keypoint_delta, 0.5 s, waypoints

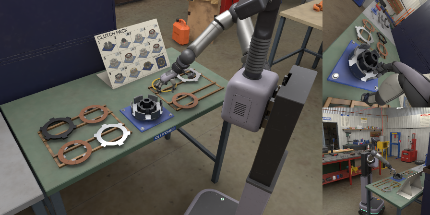R 45 821 1165, 0 100 0, -98 0 -18, 52, tips 13 7 105, 20 71 106, 5 72 105, -8 34 55. Base. Camera 928, 1 62 78, 100 -2 0

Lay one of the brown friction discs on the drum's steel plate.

R602539552507500501498501499t500500500i500500500m500501500r500500500 B500500500
